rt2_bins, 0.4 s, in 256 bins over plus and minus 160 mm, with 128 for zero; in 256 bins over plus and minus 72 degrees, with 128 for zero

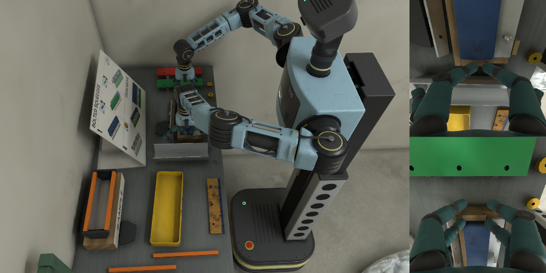R 446 -384 58, 0 0 -100, -100 -2 0, 30, tips 19 -24 131, 19 22 131, -19 19 130, -19 -29 132. L 442 -113 63, 0 9 -100, -100 -2 0, 6, tips 19 15 128, 19 -8 131, -19 -92 115, -19 92 115. Base. Camera 412 704 1125, -3 -61 -80, -100 4 1

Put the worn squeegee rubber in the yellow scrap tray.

0 123 144 161 131 128 103 173 128 128 128 128 128 128 128 127 129 128 137 128 119 148 169 127 128 128 111 127 145 130 128 102 128 128 147 139 128 110 139 128 128 128
